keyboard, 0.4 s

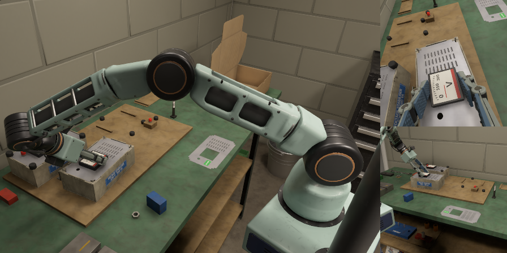R -265 583 726, 27 72 63, 91 1 -41, 58. Base. Camera 691, 3 53 84, 100 -5 0

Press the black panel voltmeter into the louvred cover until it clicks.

> z16
